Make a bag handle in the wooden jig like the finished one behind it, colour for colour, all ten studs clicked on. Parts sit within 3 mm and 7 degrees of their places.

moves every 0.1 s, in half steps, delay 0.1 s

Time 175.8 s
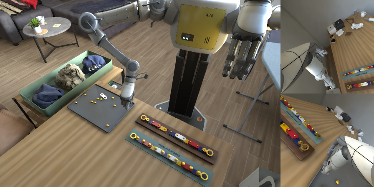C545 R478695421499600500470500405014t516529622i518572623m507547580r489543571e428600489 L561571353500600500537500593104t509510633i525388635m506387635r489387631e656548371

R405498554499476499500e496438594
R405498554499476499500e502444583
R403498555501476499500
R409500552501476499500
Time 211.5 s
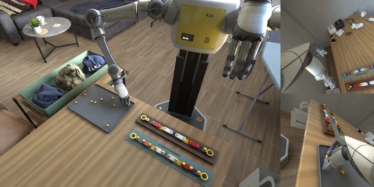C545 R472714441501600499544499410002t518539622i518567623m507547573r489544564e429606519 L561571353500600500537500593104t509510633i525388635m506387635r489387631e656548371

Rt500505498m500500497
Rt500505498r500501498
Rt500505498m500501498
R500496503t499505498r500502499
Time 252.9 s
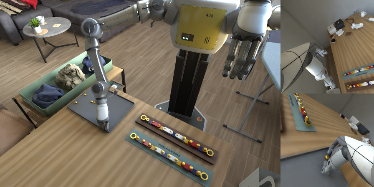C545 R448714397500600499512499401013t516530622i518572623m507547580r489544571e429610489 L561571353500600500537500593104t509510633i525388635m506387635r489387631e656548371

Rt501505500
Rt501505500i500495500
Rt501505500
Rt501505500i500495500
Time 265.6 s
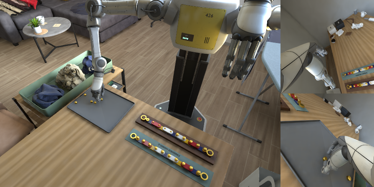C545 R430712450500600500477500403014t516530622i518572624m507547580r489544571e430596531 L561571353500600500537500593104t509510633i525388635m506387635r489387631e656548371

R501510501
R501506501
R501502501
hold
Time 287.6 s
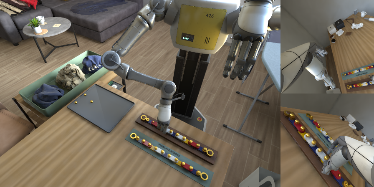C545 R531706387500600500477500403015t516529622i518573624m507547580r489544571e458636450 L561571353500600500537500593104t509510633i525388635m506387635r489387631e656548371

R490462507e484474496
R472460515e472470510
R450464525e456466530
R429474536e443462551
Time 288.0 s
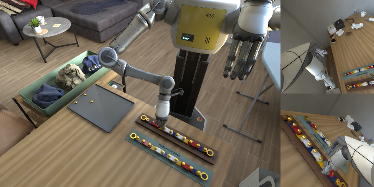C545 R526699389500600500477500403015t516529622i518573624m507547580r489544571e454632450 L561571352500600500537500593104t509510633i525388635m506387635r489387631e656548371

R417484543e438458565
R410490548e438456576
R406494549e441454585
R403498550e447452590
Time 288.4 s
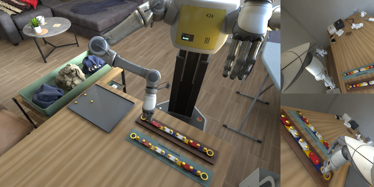C545 R509695398500600500477500403015t516529622i518573624m507547580r489544571e441623464 L561571353500600500537500593104t509510633i525388635m506387635r489387631e656548371

R402500551e454448591
R403498550e461446589
R403498550e468444588
R403498550e474440585
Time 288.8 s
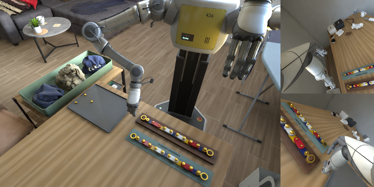C545 R488695409500600500477500403015t516529622i518573624m507547580r489544571e431612484 L561571353500600500537500593104t509510633i525388635m506387635r489387631e656548371

R403498550e481442583
R405500551e489446574
R403498550e495446568
R405498551e499450567
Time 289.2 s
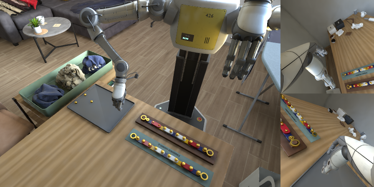C545 R464695421500600500477500403015t516529622i518573624m507547580r489544571e426597506 L561571353500600500537500593104t509510633i525388635m506387635r489387631e656548371

R403498550e501452561
R403500550e504460552
R403500550e505464548
R404498548
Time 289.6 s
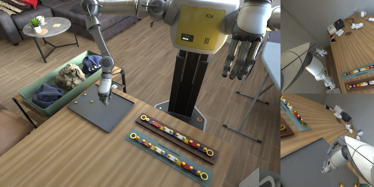C545 R446696430500600500477500403015t516529622i518573624m507547580r489544571e427589516 L561571353500600500537500593104t509510633i525388635m506387635r489387631e656548371

R406500549
R411506546
R418510542
R431518537
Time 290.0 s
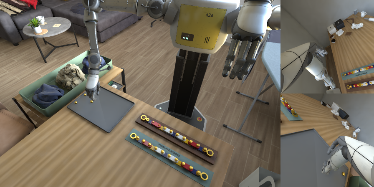C545 R426697440500600500477500403015t516529622i518573624m507547580r489544571e429585525 L561571353500600500537500593104t509510633i525388635m506387635r489387631e656548371

R446524529
R464528521
R481528512
R495520506
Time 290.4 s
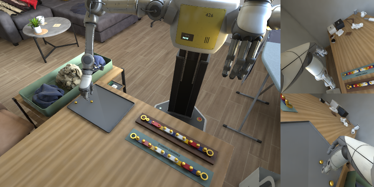C545 R415702445500600500477500403015t516529622i518573624m507547580r489544571e431592532 L561571353500600500537500593104t509510633i525388635m506387635r489387631e656548371

R500508503
hold
hold
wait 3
R504496501
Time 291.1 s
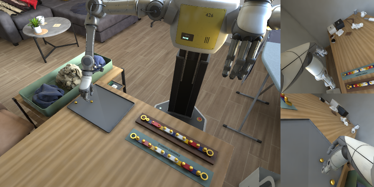C545 R414704445500600500477500403015t516529622i518573624m507547580r489544571e431595532 L561571353500600500537500593104t509510633i525388635m506387635r489387631e656548371

hold
hold
hold
R503514500
R504532501
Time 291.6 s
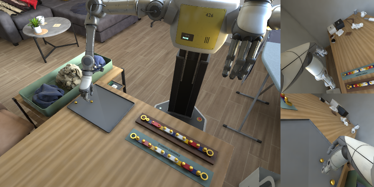C545 R415704445500600500477500403015t516529622i518573624m507547580r489544571e431595532 L561571353500600500537500593104t509510633i525388635m506387635r489387631e656548371

R503538503
R501532501
R501524501
R504516501
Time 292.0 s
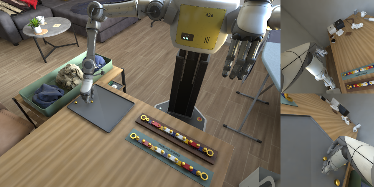C545 R415711445500600500477500403015t516529622i518573624m507547580r489544571e432602532 L561571353500600500537500593104t509510633i525388635m506387635r489387631e656548371

R504510501
R501506501
hold
Ri499500500
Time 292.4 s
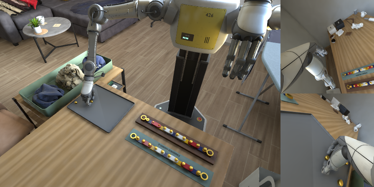C545 R415714445500600500477500403014t516529622i518572623m507547580r489544571e432605532 L561571353500600500537500593104t509510633i525388635m506387635r489387631e656548371

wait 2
Rt500504500i500497501
Rt501505500i501496501
hold
Rt501505500i501495500
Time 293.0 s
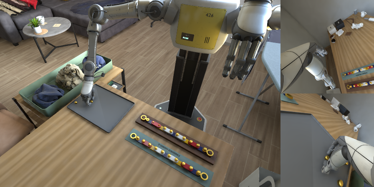C545 R415714445500600500477500403011t517532622i518571624m507547580r489544571e432605532 L561571353500600500537500593104t509510633i525388635m506387635r489387631e656548371

Rt501505500i500495500
Rt501505500i500495500
Rt501505500i500495500
Rt500501500i500499500
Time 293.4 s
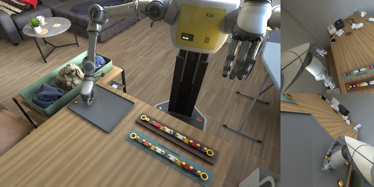C545 R415714445500600499477499403004t517537622i518568624m507547580r489544571e432605532 L561571353500600500537500593104t509510633i525388635m506387635r489387631e656548371

Rt500503499i501496498m500500499
Rt500505498i501493497m500500496r500500497
Rt500506498i501492497
Rt500506498m500500496r500500497
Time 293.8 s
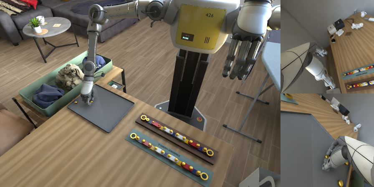C545 R415714445500600500477500403002t518539622i518567623m507547579r489544570e432605532 L561571353500600500537500593104t509510633i525388635m506387635r489387631e656548371

Rt500506498m500500497r500500497
Rt500506498m500500497r500500497
Rt500506498m500500497r500500497
Rt500506498m500500497r500501497
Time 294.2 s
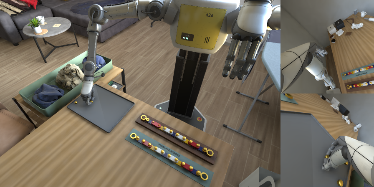C545 R415714445500600500477500403002t518539622i518567623m507547574r489544566e432605532 L561571353500600500537500593104t509510633i525388635m506387635r489387631e656548371

hold
Rt500506498m500500497r500501497
hold
R503496503t500506498m500501497r500501498
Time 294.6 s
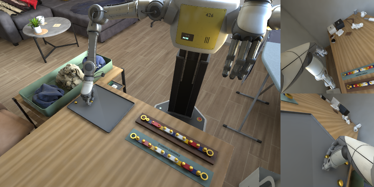C545 R415714445500600500477500403002t518539622i518567623m507547571r489545563e432605532 L561571353500600500537500593104t509510633i525388635m506387635r489387631e656548371

R503492503
R503484503
R501476501t500506498m500501499r500501499
R506468500
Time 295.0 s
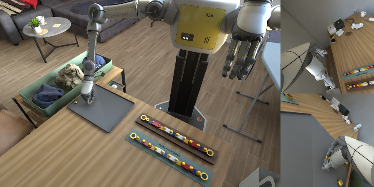C545 R415713445500600500477500403002t518539622i518567623m507548568r489546561e432604532 L561571353500600500537500593104t509510633i525388635m506387635r489387631e656548371

R511462497
R524458492
R537456483
R556462475e487450464
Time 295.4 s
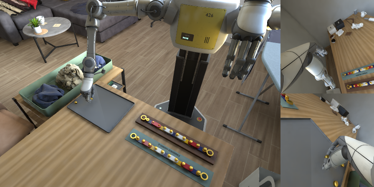C545 R417706444500600500477500403003t518539622i518567623m507549568r489546560e431596531 L561571353500600500537500593104t509510633i525388635m506387635r489387631e656548371

R571468467e485460454
R585476461e487476452
R594486459e489500452
R600494456e491518451
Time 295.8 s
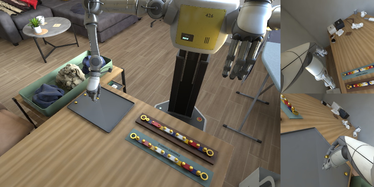C545 R431699437500600500477500403003t518539622i518567623m507549568r489546560e428588523 L561571353500600500537500593104t509510633i525388635m506387635r489387631e656548371

R603498453e492532447
R603498453e493536442
R603496453e497544435
R603498453e501552431
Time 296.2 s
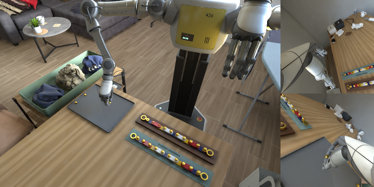C545 R452699427500600500477500403003t518539622i518567623m507549568r489546560e427593513 L561571353500600500537500593104t509510633i525388635m506387635r489387631e656548371

R603498453e504554428
R603498453e509556422
R603498453t500506498e516558414
R603498453t500506498e522558411
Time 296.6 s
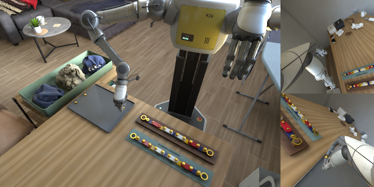C545 R474699417500600500477500403003t518539622i518567623m507549568r489546560e427604498 L561571353500600500537500593104t509510633i525388635m506387635r489387631e656548371

R604498452t500506498e530562408
R603498453t500506498e537558406
R603498453t500506498e544556407
R599498455t500506498e550552410
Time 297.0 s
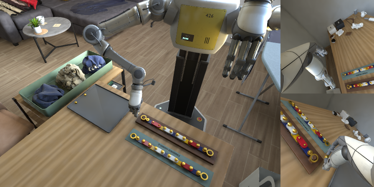C545 R498699405500600500477500403003t518539622i518567623m507549568r489546560e436619474 L561571353500600500537500593104t509510633i525388635m506387635r489387631e656548371

R589500459t500506498e550544419
R578502465t500506498e549538431
R565502470t500506498e544532443
R551506479t500506498e536526457
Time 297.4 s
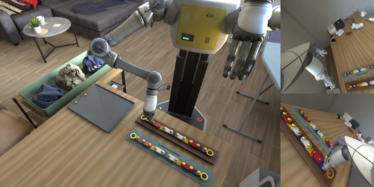C545 R514699397500600500477500403003t518539622i518567623m507549568r489546560e444626462 L561571352500600500537500593104t509510633i525388635m506387635r489387631e656548371

R538508486t500506498e528520472
R522506491t500506498e519512482
Rt500506498
R501500501t500506498
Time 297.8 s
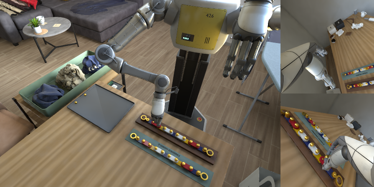C545 R523701393500600500477500403003t518539622i518567623m507549568r489546560e450631455 L561571353500600500537500593104t509510633i525388635m506387635r489387631e656548371

Rt500506498
Rt500506498
Rt500506498
Rt500506498
R499500501t500506498
R497500503t500506498
Rt500506498
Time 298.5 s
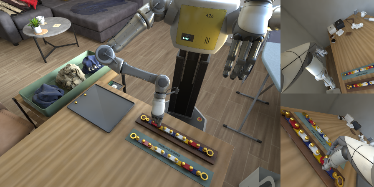C545 R523701393500600500477500403003t518539622i518567623m507549568r489546560e450631455 L561571353500600500537500593104t509510633i525388635m506387635r489387631e656548371

Rt500506498
Rt500506498
R501500501t500506498
R503506500t500506498
R504512498t500506498i501494498
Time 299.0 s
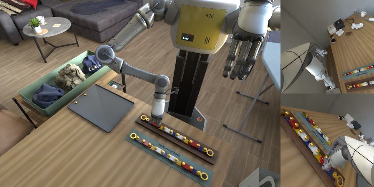C545 R522702393500600500477500403003t518539622i518567623m507549568r489546560e450631455 L561571353500600500537500593104t509510633i525388635m506387635r489387631e656548371

R504516498t500506498
R501516501t500506498
R500512503t499506498
R500508503t499506498
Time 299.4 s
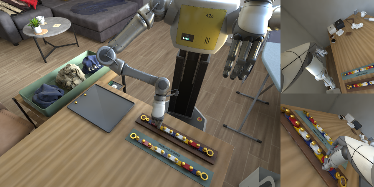C545 R523705393500600500477500403003t518539622i518567623m507549568r489546560e451633455 L561571353500600500537500593104t509510633i525388635m506387635r489387631e656548371

R501506501t499506498
R501506501t499506498
Rt499506498
Rt499506498
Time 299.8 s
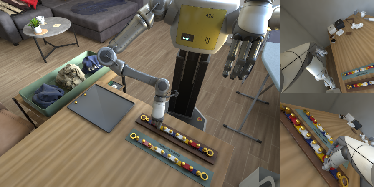C545 R523707393500600500477500403003t518539622i518567623m507549568r489546560e452634456 L561571353500600500537500593104t509510633i525388635m506387635r489387631e656548371

Rt499506498
Rt499506498
Rt500505498i501495498
Rt500502499i500498499
Rt500499500i500501500
hold
Rt500499500i500501500
Rt500499500i500501500
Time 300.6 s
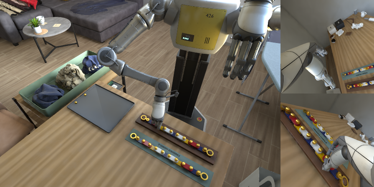C545 R523707393500600500477500403005t518538622i518568624m507549568r489546560e452634456 L561571353500600500537500593104t509510633i525388635m506387635r489387631e656548371

Rt500497500i500503500
Rt499492500i499506500m500499504r500499503
Ri499505500m500498507r500499506
Ri499502500m500498508r500499506
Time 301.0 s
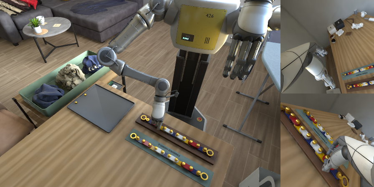C545 R523707393500600500477500403011t517533622i518572624m507548570r489546562e452634456 L561571353500600500537500593104t509510633i525388635m506387635r489387631e656548371

Ri500499500m499499508r500499506
Rr500499505
R500496503m500500504r500498504
R500486503r500499503
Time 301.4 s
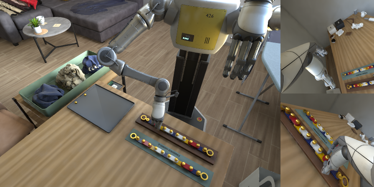C545 R523707393500600500477500403014t516529622i518573624m507547578r489544568e452634456 L561571353500600500537500593104t509510633i525388635m506387635r489387631e656548371

R499476501e495484493
R493466505500502500500e488476495
R484460512e480472504
R464464524500502500500e467468524
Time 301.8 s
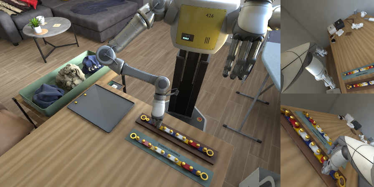C545 R522703393500600500476500403014t516529622i518572624m507547580r489543571e450631455 L561571353500600500537500593104t509510633i525388635m506387635r489387631e656548371

R442470534500504500500e457464544
R425478543e448458563
R416486548500502500500e447456576
R409494552500504500500e449454586
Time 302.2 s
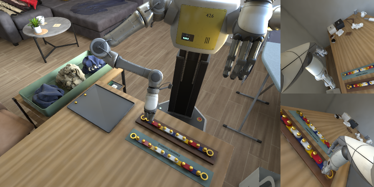C545 R511696399500600500474500403014t516529622i518572624m507547580r489543571e441624465 L561571353500600500537500593104t509510633i525388635m506387635r489387631e656548371

R408496554e454448588
R406498555500504500500e460446591
R406498555e468442588
R408500554501504501500
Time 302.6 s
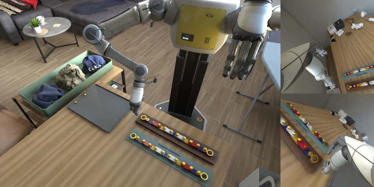C545 R491695410500600499472499404014t516529622i518572624m507547580r489543571e431613484 L561571353500600500537500593104t509510633i525388635m506387635r489387631e656548371

R408500554
R408500554500504500500
R408498554
R405498554500504500500e497440568
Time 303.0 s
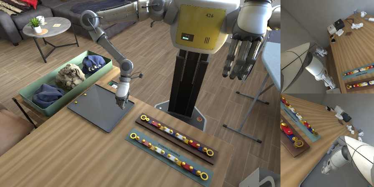C545 R471696422500600500470500405014t516529622i518572624m507547580r489543571e427601503 L561571353500600500537500593104t509510633i525388635m506387635r489387631e656548371

R406498555500504500500e501440558
R408498554500504500500
R408498554500504500500
R408498554
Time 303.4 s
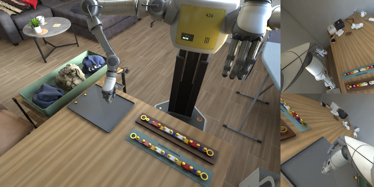C545 R451695433500600500467500405014t516529622i518572624m507547580r489543571e427589517 L561571353500600500537500593104t509510633i525388635m506387635r489387631e656548371

R408498554500504500500
R409498552
R409498552499504501500
R413500551
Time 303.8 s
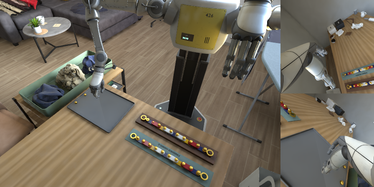C545 R431695444500600500465500406014t516529622i518572624m507547580r489543571e429581527 L561571353500600500537500593104t509510633i525388635m506387635r489387631e656548371

R420502546500504500500
R430506541
R438510538
R442512537500504500500
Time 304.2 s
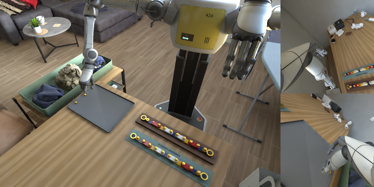C545 R413696454500600500463500407014t516529622i518572624m507547580r489543571e432583535 L561571353500600500537500593104t509510633i525388635m506387635r489387631e656548371

R449516532
R460522523499504501500
R475526515
R489524506500502503500
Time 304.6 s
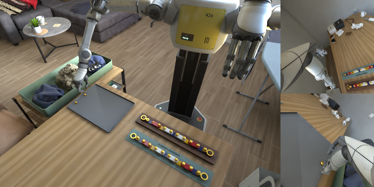C545 R402701460501600500461500408014t516529622i518572624m507547580r489543571e436595545 L561571353500600500537500593104t509510633i525388635m506387635r489387631e656548371

R499514504
hold
hold
hold
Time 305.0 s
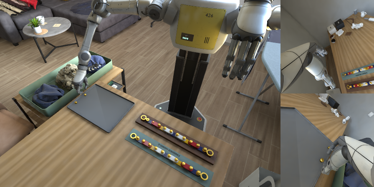C545 R400704461500600500460500408014t516529622i518572624m507547580r489543571e436598545 L561571353500600500537500593104t509510633i525388635m506387635r489387631e656548371

hold
hold
R503496500
hold
R503496500
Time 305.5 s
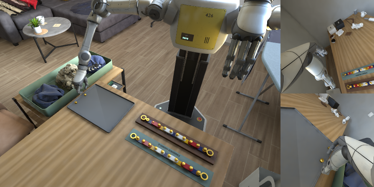C545 R401704461500600500460500408014t516529622i518572624m507547580r489543571e436598545 L561571353500600500537500593104t509510633i525388635m506387635r489387631e656548371

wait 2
R501500501
R501514501
R503530503
R503536503e507550498
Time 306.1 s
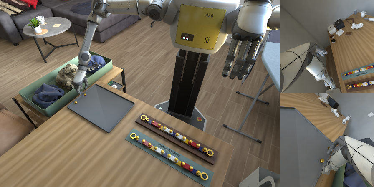C545 R401705461500600500460500408014t516529622i518572624m507547580r489543571e436599545 L561571353500600500537500593104t509510633i525388635m506387635r489387631e656548371

R501532501e507542498
R503524503e504530496
R501514501
R503508500
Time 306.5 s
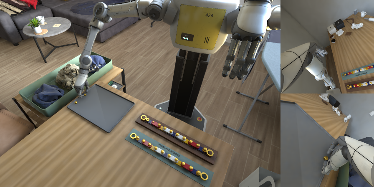C545 R401713461500600500460500408014t516529622i518572624m507547580r489543571e437607545 L561571353500600500537500593104t509510633i525388635m506387635r489387631e656548371

R503506500
hold
hold
Rt500502500i500499500
